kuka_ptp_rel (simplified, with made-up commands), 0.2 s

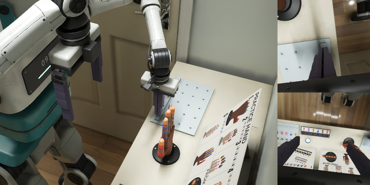R joints 143 30 -97 87 -44 111 -117, 360 -139 477, 0 0 -100, 0 100 0, 128. L joints 95 55 -114 113 -95 71 -32, 409 256 46, 0 0 -100, -100 0 0, 2. Torso joints 371. Base. Camera 729 -650 1094, -29 65 -70, 92 40 -1

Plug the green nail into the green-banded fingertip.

L: GRIP(0.1)
